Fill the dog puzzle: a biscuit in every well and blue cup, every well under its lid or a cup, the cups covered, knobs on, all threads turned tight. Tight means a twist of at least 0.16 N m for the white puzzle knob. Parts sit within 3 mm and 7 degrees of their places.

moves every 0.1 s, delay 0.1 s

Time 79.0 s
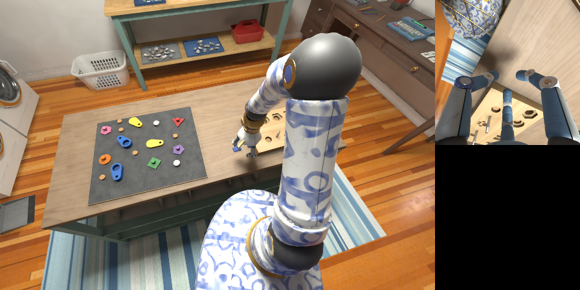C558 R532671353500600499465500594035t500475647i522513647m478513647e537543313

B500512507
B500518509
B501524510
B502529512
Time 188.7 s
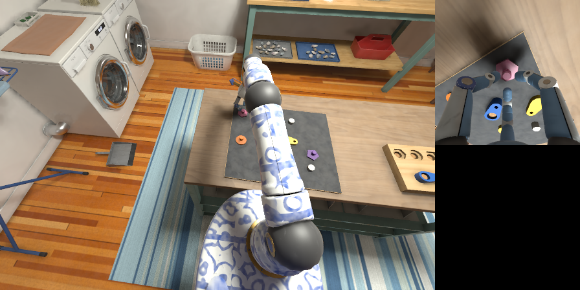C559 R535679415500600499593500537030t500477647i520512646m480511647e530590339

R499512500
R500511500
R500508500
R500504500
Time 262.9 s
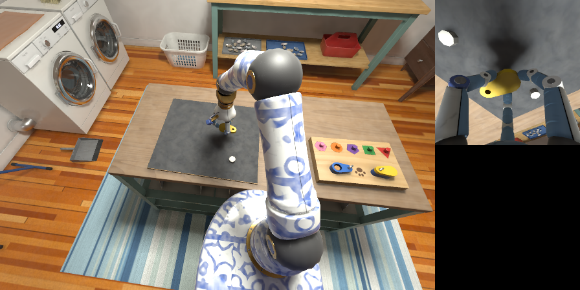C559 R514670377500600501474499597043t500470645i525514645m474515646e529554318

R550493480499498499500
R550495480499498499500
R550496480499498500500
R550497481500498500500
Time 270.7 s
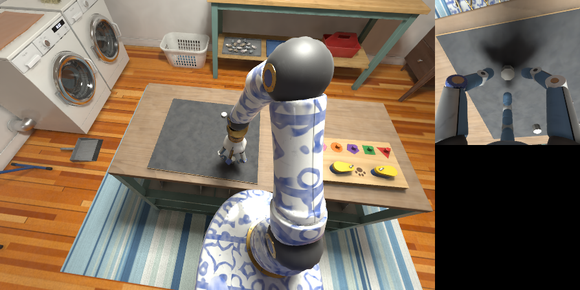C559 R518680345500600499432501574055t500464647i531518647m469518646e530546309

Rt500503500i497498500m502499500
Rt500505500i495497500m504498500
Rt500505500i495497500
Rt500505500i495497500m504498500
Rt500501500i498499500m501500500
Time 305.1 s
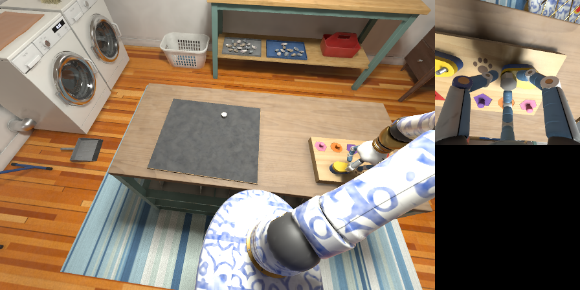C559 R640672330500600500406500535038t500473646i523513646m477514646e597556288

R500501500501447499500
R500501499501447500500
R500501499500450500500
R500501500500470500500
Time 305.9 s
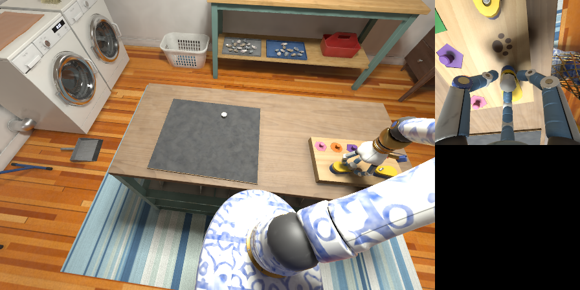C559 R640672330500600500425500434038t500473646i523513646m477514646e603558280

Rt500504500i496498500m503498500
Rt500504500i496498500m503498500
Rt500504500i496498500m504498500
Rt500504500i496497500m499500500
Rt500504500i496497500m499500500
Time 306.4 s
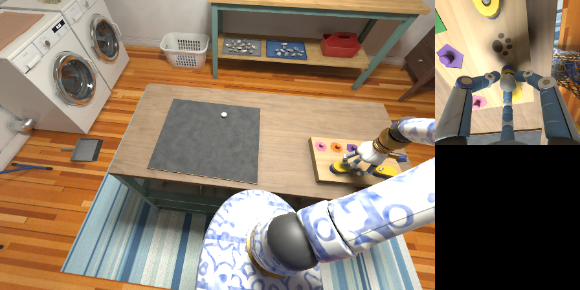C559 R640672330500600500425500434030t500478646i519511646m479512647e603558280

Rt500504500i501500500
R500501500t500504500
Rt500502499i495497498m504498499
Rt500506497i488493495m510494496
R499501500500504500500t500506497
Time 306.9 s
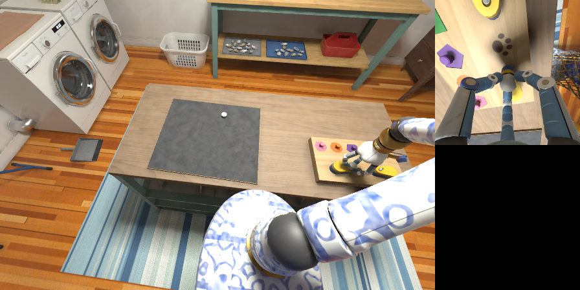C559 R640672330500600500425500434027t500482647i519511647m479512647e603558280

R499501500500522500500t500508496i488493495m511494495
R500501500500542500500t500510495i486493493m512493494
R500501501500551500500t500511494i484492492m514491493
R500501501500552500500t500513494i482491490m515490492
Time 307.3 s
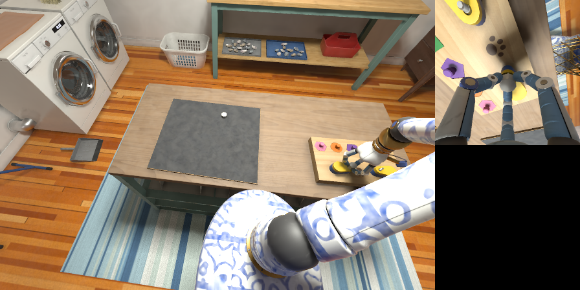C559 R640672330500600500404500471024t500483646i517509646m481512646e600557284

R500501501500552501500t500514493i480490489m516488491
R500501501500553501500i479489488m517487490
R500501501500553500500
R501500502500552500500
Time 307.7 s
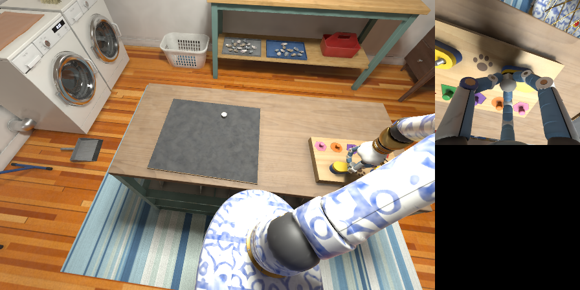C559 R639673330499600500408499539023t500483646i518509646m481512646e597556288

R501501502500552500500
R501501502500552500500
R501501501500552500500t500515493i478491488m515488491
R502501501500553500500
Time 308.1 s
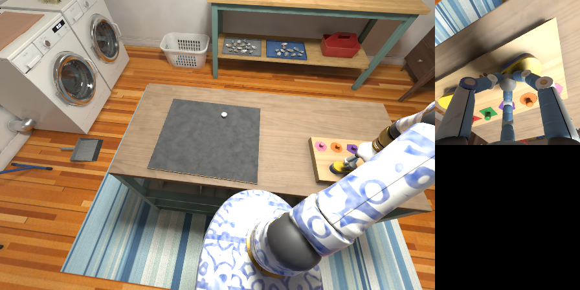C559 R639673330499600500472500596023t500482646i518508646m482511646e592555295

R502501501500553500500
R502501501500553500500
R502501501500553500500
R502501501500552500500
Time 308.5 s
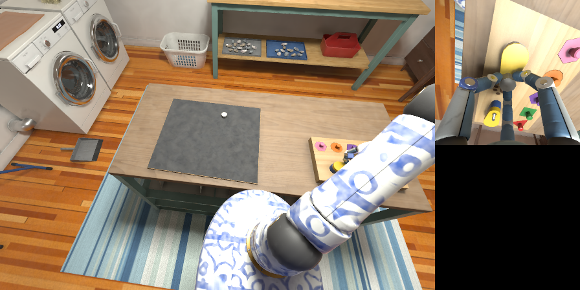C559 R639673330499600500549501587023t500482646i518508646m482510646e588555301

R502501500500552500500
R503501500500553500500
R503501500500552500500m515488491
R502501500500552500500
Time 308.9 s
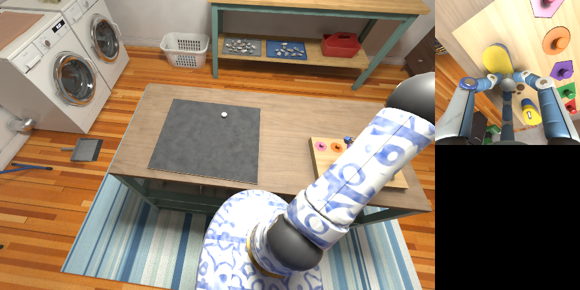C559 R639672330499600500597501526023t500481646i517508646m481510646e584557306

R502501499500552500500
R502502499499553500500
R501502499499553500500
R501501499500553500500i481490489
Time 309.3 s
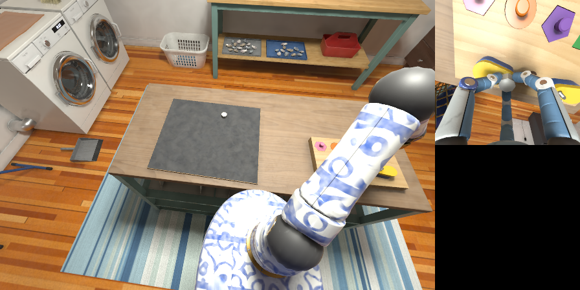C559 R639673331499600500591501459023t500481646i516509646m480509646e581558310

R501502498500552500500
R500502498499552500500
R500502499499552500500
R500502499500552500500
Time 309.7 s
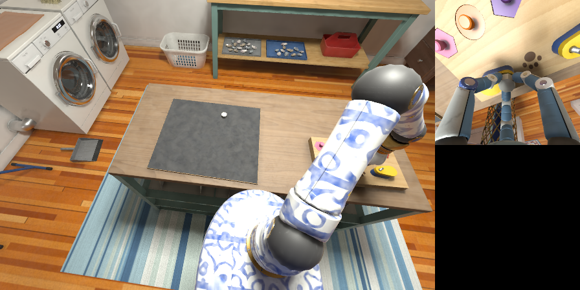C559 R640673330500600500525501403023t500481646i516509646m480509646e575562317

R499502499500553500500t500516492i482489490m517490491
R499502500499553501500
R500502500499552501500
R501502499500549500500t500513494i483492491m511489494
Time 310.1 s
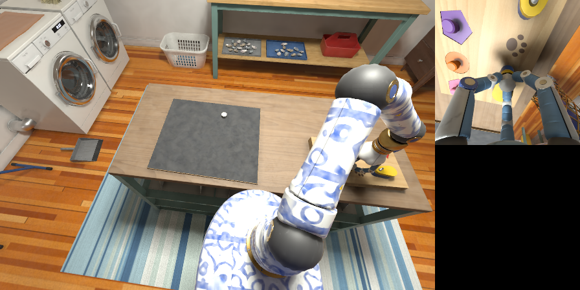C559 R639672330500600500449500414023t500482646i518507646m482511645e572566323

R501502499500531500500t500515493i478493489m511488493
R500502499t500516492i477495489m512486492
Rt500514493i481498492m511485493
Rt500515492i479498490m513483491
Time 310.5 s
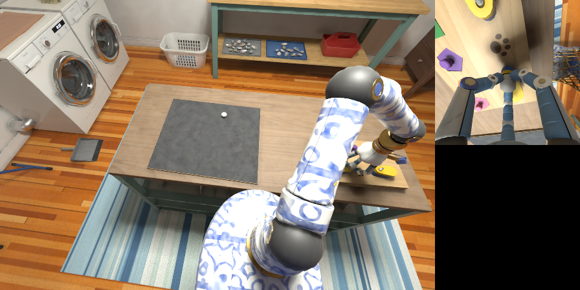C559 R640673330500600500421500439022t500483646i517503646m482512645e570568324

Rt500512494i483498493m510487494
Rt500504498i494499498m503496498
Rt500499500i501500500m499500500
Rt500499500i501501500m499501500
Rt500499500i501502500m499501500
Rt500498500i501502500m498501500
Rt500494500i505505500m495502500
Rt500493500i504507500
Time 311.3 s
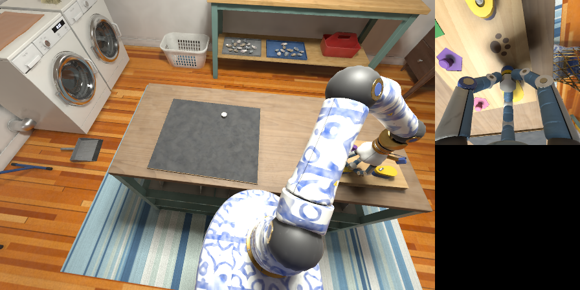C559 R640673330500600500421500438027t500480646i520505646m480514646e570568324

Ri503507501m497500501
Ri501505501m500499501
R500501500500497500500
R500501500500479500500i500501500
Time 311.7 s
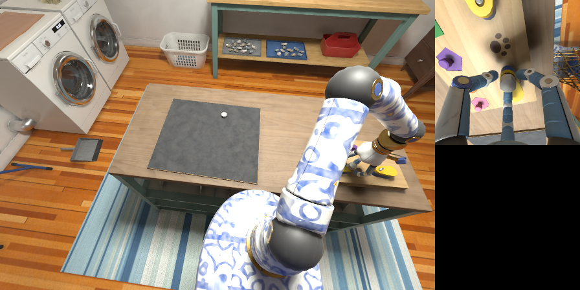C559 R640673330500600500422500438038t500473646i524512647m476514647e570568324

R500501500500459500500t500500501m500499500e504492492
R501500499500450499500
R500501500500448499500
R500501500500448500500
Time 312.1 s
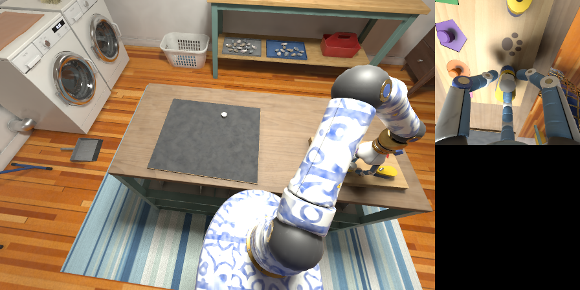C559 R640672330500600500471500404038t500473647i524513647m477513647e573564320

R500501500500449500500
R500500500500448500500
R500500500501452500500
R501501500501470500500
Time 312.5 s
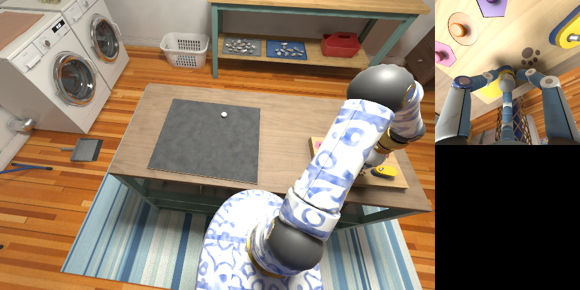C559 R639672330499600500546500411038t500473647i524513647m477513647e577560315

hold
R499501500500499500500
hold
R500501500t500504500i497499500m503499500
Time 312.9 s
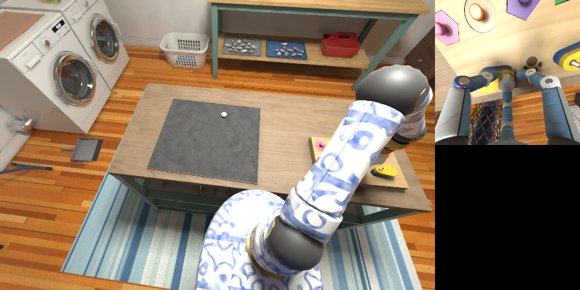C559 R640673330499600500561501421038t500473647i524513647m477513647e578560314

R500501500500500500500t500506500i495498500m505498500
R500501500t500506500m504498500
Rt500506500i495497500m504497500
Rt500501500i495497500m504497500
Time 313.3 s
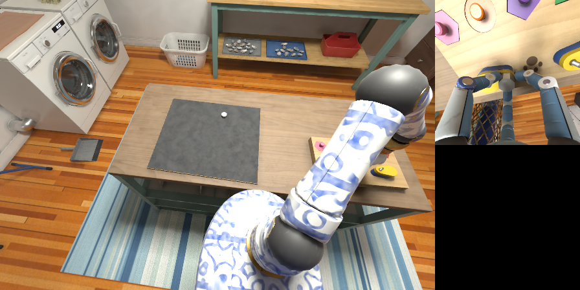C559 R639672330499600500561501421029t500478647i520511647m480512647e578560314

Rt500500499i495497500m500499500
Rt500504499i498499499m502499499
Rt500511496i492496495m510495495
Rt500515494i486492492m516491492
Ri486492492
R501501499500503500500
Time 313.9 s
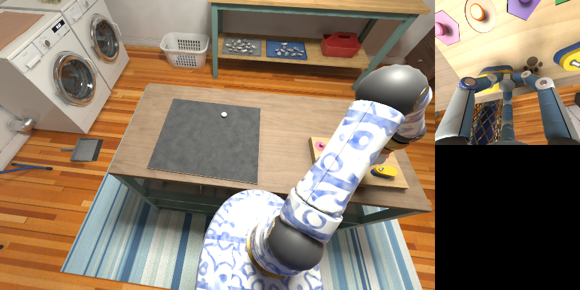C559 R639673330499600500561501421023t500481647i516509646m482511646e578560314

R500501499500519500500
R500501500500534500500t500514494i485493493m515490492
R501501500500526500500t500515493i482493491m516487491
Rt500517492i478495489m516484489
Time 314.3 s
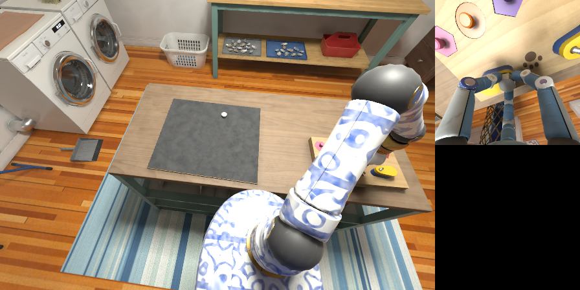C559 R639673330499600501534501406023t500481647i518506646m485514646e576561316

Ri476495489m515481489
Ri476496489m514480489
Rt500513494i481497492m513488492
R501501500500501500500t500505498i494499498m504495498
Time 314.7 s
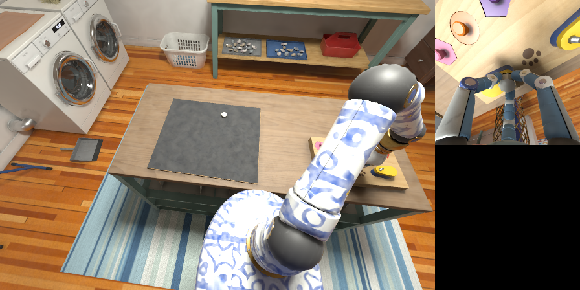C559 R639673330499600501531501405022t500481647i518505646m486514646e576561316

Rt500499500i501500500m500501500
Rt500499500i501501500m499500500
Rt500498500i502501500m499500500
Rt500498500i502502500m498501500
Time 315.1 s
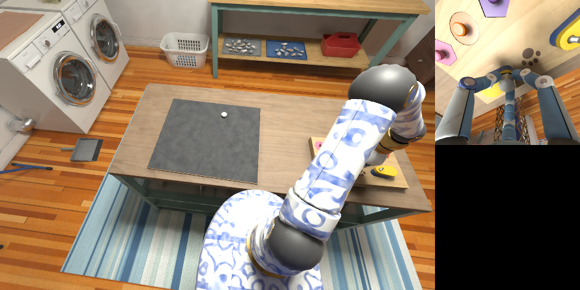C559 R640672330499600501531501405026t500479647i520506646m484515647e576561316

Rt500494500i504504500m495502500
Rt500494499i504505500m493501499
Ri503505500m495499500
Rt500499500i501504500m497498500
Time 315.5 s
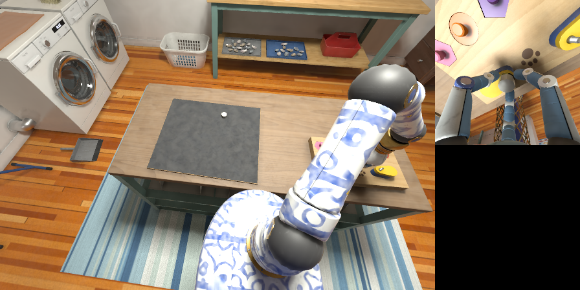C559 R640673330499600501530501405037t500473647i524510646m479516646e576562316

R499499500
R499491500m499499500
R497482502500499500500i500501500m499499500
R485477509500495500500
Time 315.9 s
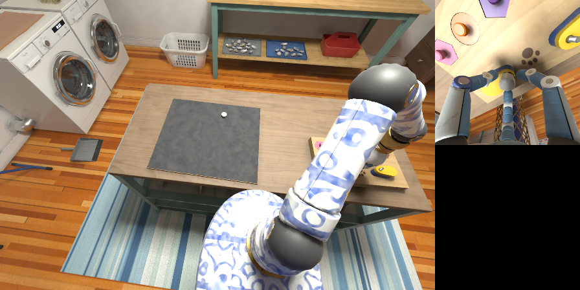C559 R639671330500600501530501405039t500473647i524513646m477515646e575561316

R473477516500491500500
R463486522499489500500
R457495526499487500500
R455501528500486500500
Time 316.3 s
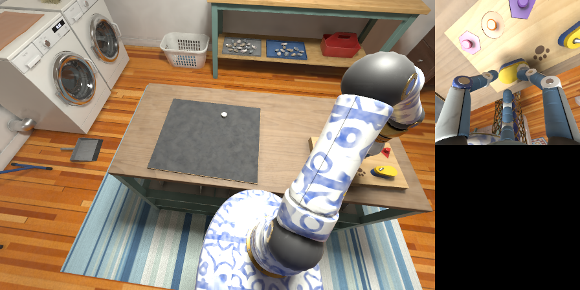C559 R629662337500600501541501409039t500473647i524514646m476514646e566554314

R454503528500485500500
R454505528500486501500
R454506529500486501500
R455507528500486500500
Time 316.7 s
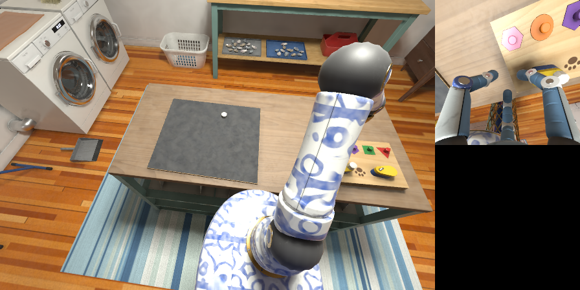C559 R609662349500600500560500420039t500473647i524514646m476514646e555550314

R455508527500486500500
R455508527500486501500
R455508528500486501500
R456508528500486500500
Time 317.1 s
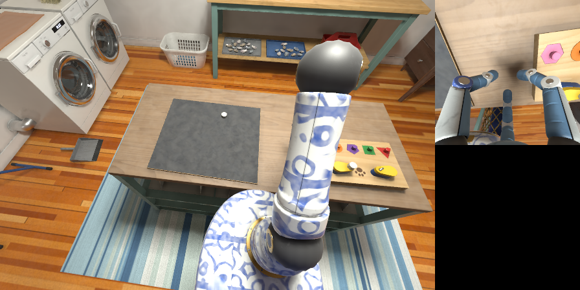C559 R589665361500600500576500434039t500473647i524514646m476514646e545551316

R455509528501486500500
R455509527501486501500
R456509527500486501500
R456509528500486500500
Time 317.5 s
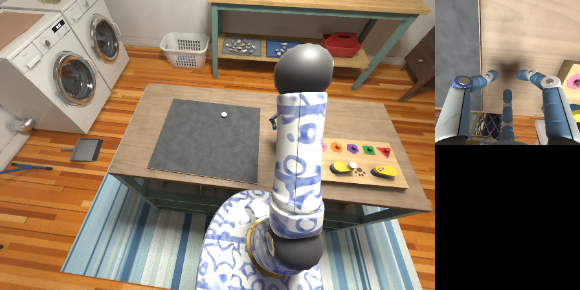C559 R568669375500600500589500454039t500473647i524514646m476514646e535556321

R455509528501486500500
R455509528501486500500
R456509527501486500500
R456509527501486501500
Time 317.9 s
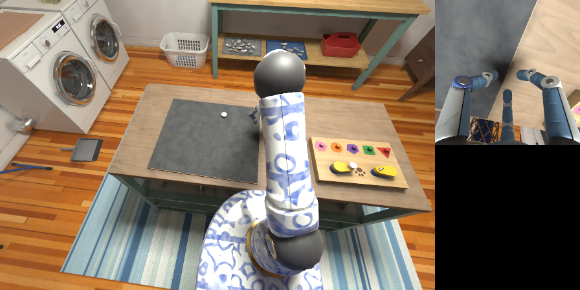C559 R548672387500600499597500474039t500473647i524514646m476514646e527563325

R456509528501486501500
R456510528501486500500
R456510527500486500500
R455510527500486501500
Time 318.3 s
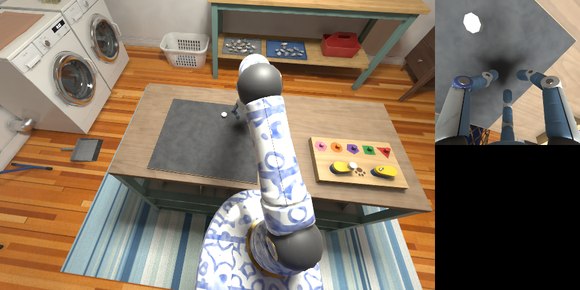C559 R529676399500600500600500496039t500473647i524514646m476514646e520574330

R459509527501487501500
R466508523501489500500
R474506517501491500500
R486504509
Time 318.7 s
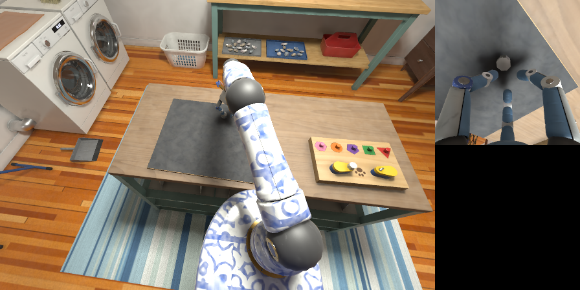C559 R512679409501600499599500514039t500473647i524514646m476514646e517588335

R496502503501499501500
hold
hold
R501502500
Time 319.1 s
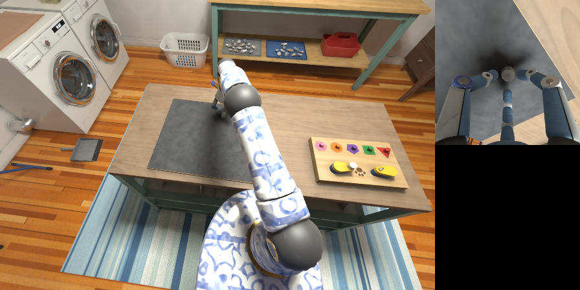C559 R510680411500600500599500516039t500473647i524514646m476514646e517589335

R502504500
R502507500
R501509500
R500511500
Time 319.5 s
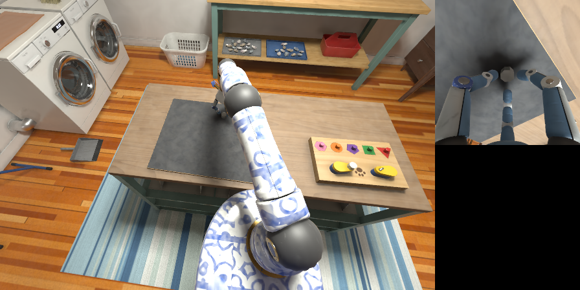C559 R510681411500600500599500516039t500473647i524514646m476514646e517589336

R500513500
R500511500
R500508500
hold
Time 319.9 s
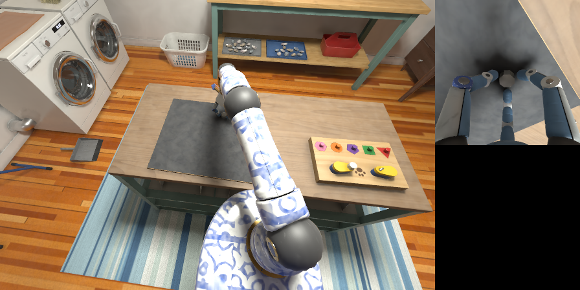C559 R510686411500600500599500516039t500473647i524514646m476514646e517592336

hold
hold
Rt500506500i496498500m504498500
hold
Rt500506500i496498500m504498500
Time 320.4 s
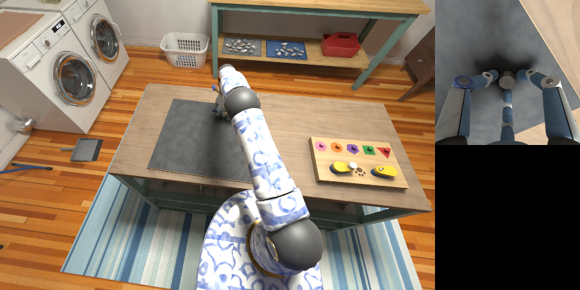C559 R510687411500600500599500516034t500476647i522513646m478513646e517592336

Rt500506500i496498500m504498500
Rt500506500i496498500m504498500
Rt500502500i499499500m501499500
Rt500506496i492495496m508495496
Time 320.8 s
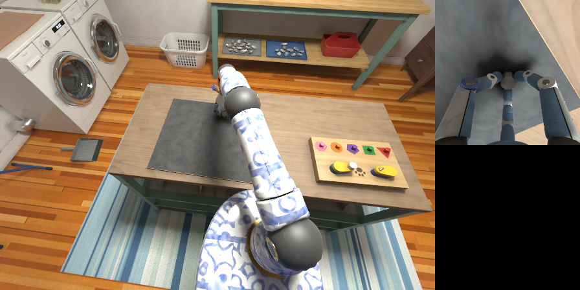C559 R510687411500600500599500516027t500481648i519512647m481512647e517592336

Rt500512493i484490491m516490491
Rt500516491i480488488m520488488
hold
R500495499m518489490
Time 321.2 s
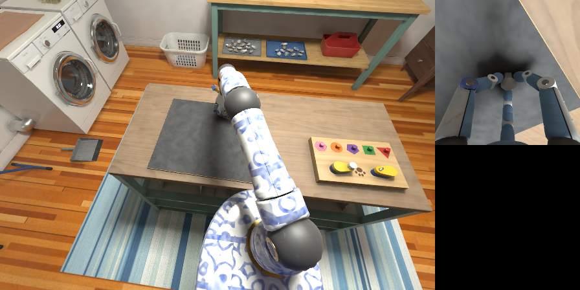C559 R510687411500600500599500516023t500483646i518510646m482511646e517592336

R500485499500499500500t500514493i481490490
R507476496500495500500
R518470490500489500500
R531470484500481500500e511459487
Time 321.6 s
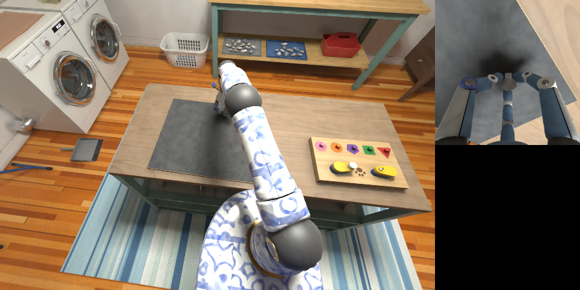C559 R511681410500600500598500519023t500483646i518510645m482511645e517587335

R541477479500475500500
R546486476499472499500
R548490475499470499500
R548493475500469499500
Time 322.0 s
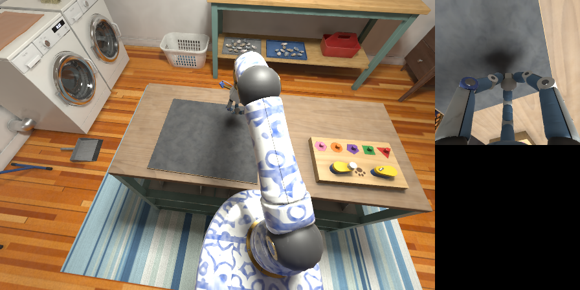C559 R530670401500600500583500556023t500483646i517510645m482511645e527567328

R550495475500469499500
R549496475499470499500
R549497474499470500500
R549497474499469500500
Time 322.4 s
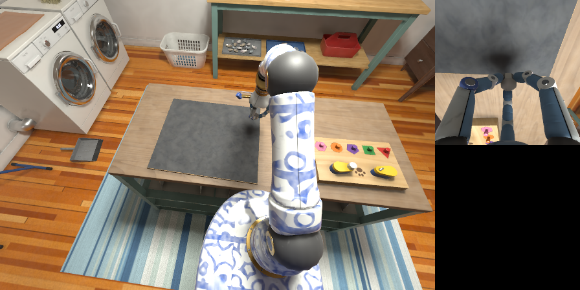C559 R548667391500600501554500584023t500483646i517510645m482511645e538560324

R550498474499469499500
R549498475499469499500
R548498476500470499500
R549499475500470499500
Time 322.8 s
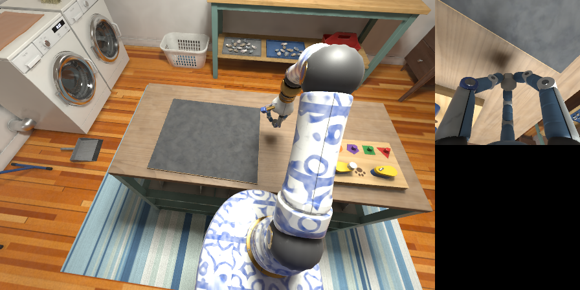C559 R572666379500600500504500600023t500483646i517510645m482511645e555553317

R549499474499469499500
R548499475499469500500
R548499475500469500500
R548500475500470499500
